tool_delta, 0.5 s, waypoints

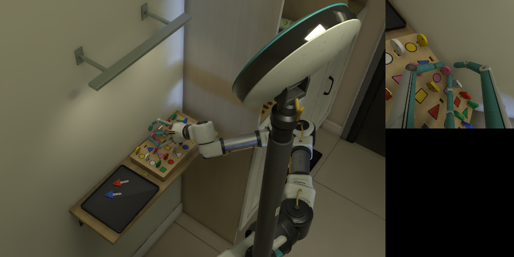R -127 1446 1268, -72 55 43, 31 -30 90, 30, tips 0 -22 199, 16 10 198, -19 13 199. Base. Camera 1514, 2 74 67, 100 -3 0

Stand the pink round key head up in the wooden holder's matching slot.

R500501499500500500508t500495500i504503500m496502500 B500500500
